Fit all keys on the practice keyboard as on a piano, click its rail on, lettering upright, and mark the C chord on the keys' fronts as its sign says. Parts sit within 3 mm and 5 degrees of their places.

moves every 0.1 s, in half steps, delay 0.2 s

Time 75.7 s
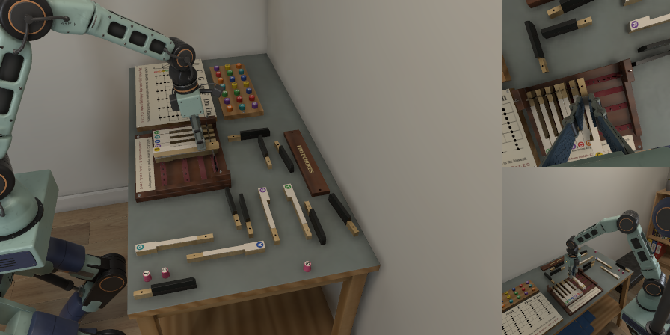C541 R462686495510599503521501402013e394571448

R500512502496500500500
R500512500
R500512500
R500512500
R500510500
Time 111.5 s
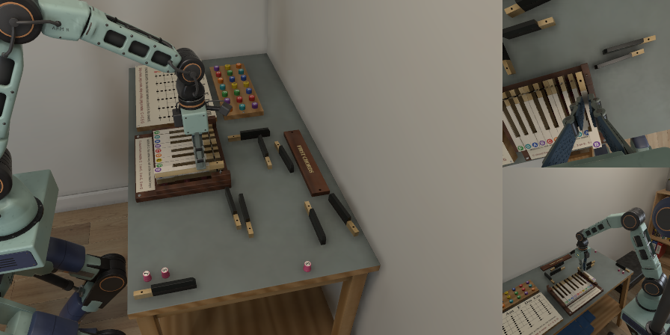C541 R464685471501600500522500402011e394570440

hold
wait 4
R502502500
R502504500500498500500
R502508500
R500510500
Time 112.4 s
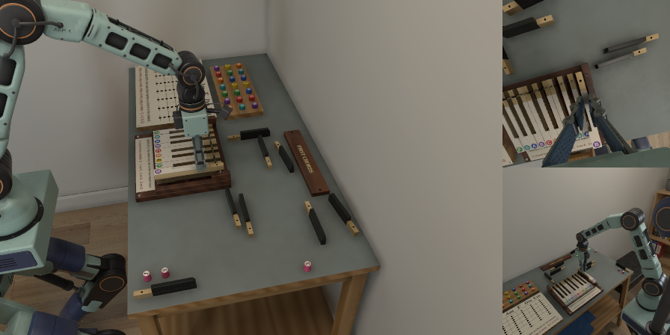C541 R464686472501600500521500402011e395570440

R500510500
R500510500
R500512500
R500512500
R500510500
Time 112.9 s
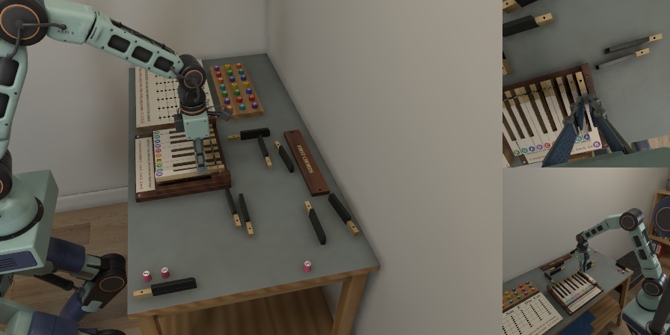C541 R464689472501600500522500402011e396571441

R500510500
R500510500
R500510500
R500510500
R500512500500502500500
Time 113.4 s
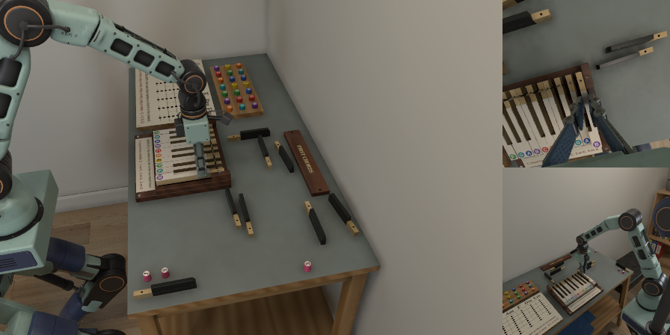C541 R464692472501600500522500402011e397572441

R500510500
hold
hold
hold
R500500500500500500511
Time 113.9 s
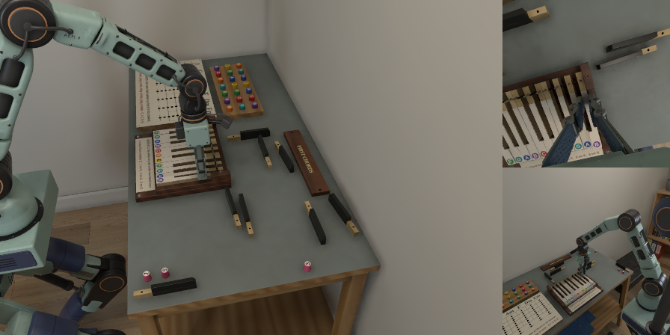C541 R464694472501600500521500402011e398572442

hold
hold
hold
R500492500
R500478500
R512466509500512500500
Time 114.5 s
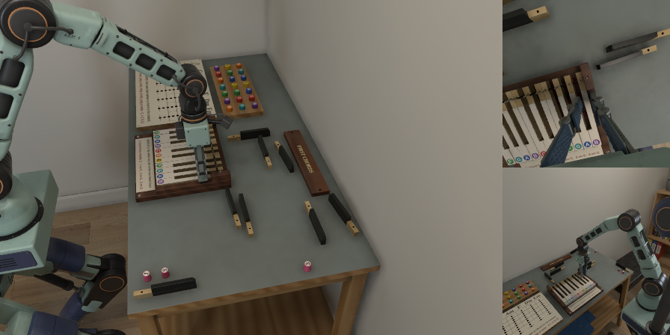C541 R464694472501600500521500402023e398572442

R531458522504530502500
R552462537506550504500
R571476550508568504500
R581490560510580507500
R583500558510582507500
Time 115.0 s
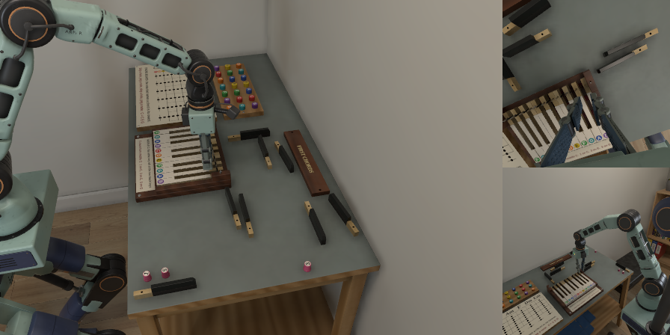C541 R472684477499600503493503400023e402576445

R583502558510580509500
R585502559509582511500
R583504558509580511500
R581508558507578512500
R573518554507570512500
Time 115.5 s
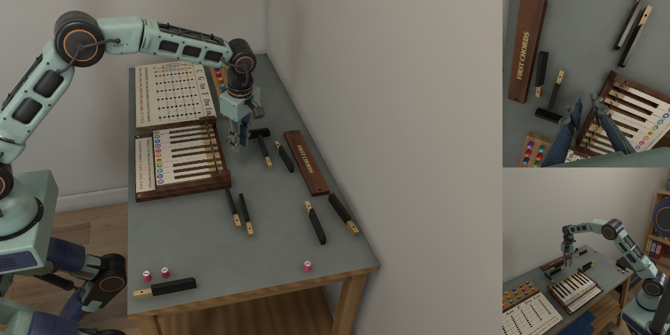C541 R495684493496599512425505434023e419595456

R556536539506552508500
R537538524504534504500
R517532511504516502500
R506520502
hold
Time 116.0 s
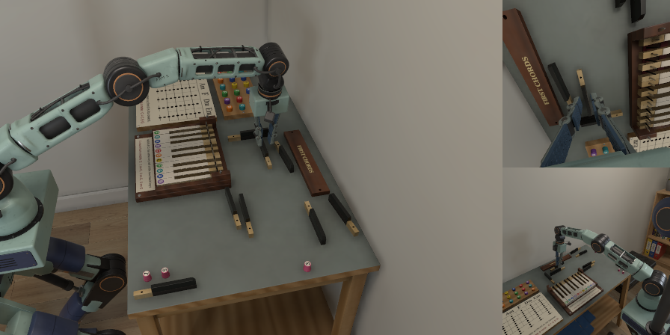C541 R510691504495598518402499478023e432619459

R500502502500500498500
hold
R500498500
hold
hold
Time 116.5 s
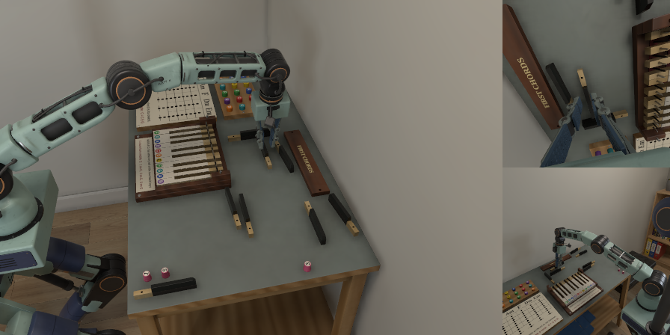C541 R510693504496598519402500479023e431618459

hold
R498508498
R494514496
R494522496
R498526498
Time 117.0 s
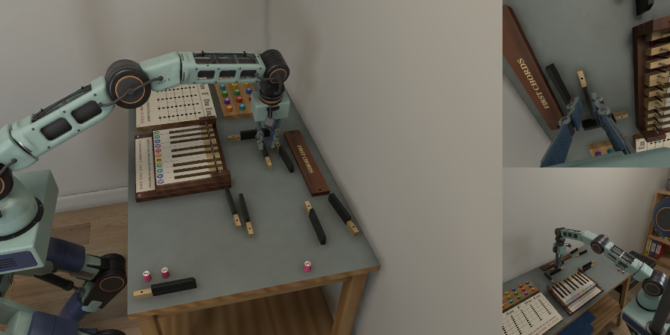C541 R510695503496598519402500479023e431616459

R500526500
R500522502
R500512500
hold
hold
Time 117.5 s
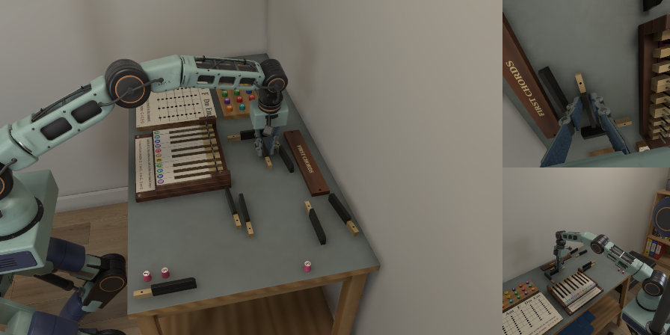C541 R509700503495598519402500479023e431617459

hold
R500500500500500500477
hold
hold
hold
hold
